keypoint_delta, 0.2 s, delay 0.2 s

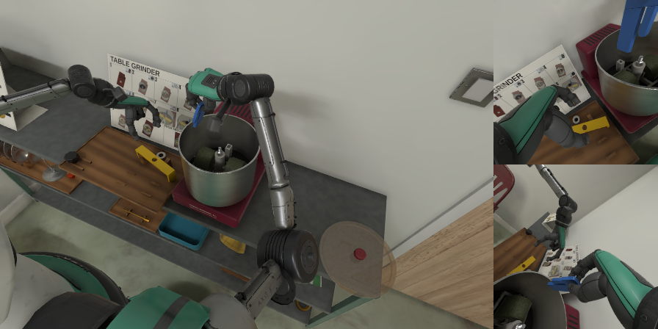R -87 443 542, -15 90 42, -84 -33 43, 4, tips 15 36 124, 24 54 125, 6 55 125, -10 43 56, -22 42 51. L -267 587 586, 17 96 -20, -50 -9 -86, 66, tips 15 -6 125, 24 -87 125, 6 -87 125, -10 -40 66, -22 -40 59. Base. Camera 833, 6 78 62, 100 -8 0

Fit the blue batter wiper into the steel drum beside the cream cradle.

R521518526557498498562510494t501510497i498493497m500494497r500500500l500500500 L505563497463513534481502533t500500500i500499500m500499500r500500500l501500499 B500500500
